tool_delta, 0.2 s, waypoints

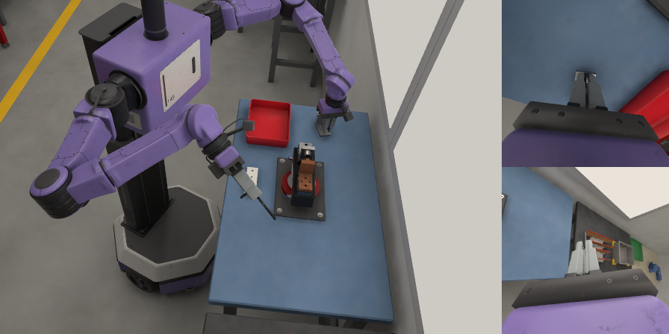R 62 814 609, 65 57 -50, 12 -73 -68, 4. L 345 1083 1112, -1 100 -1, -98 -1 -21, 9. Base. Camera 1980, 5 76 64, 100 -7 0

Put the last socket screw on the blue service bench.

R500499500500500500496 L500500508500500500492 B500500500
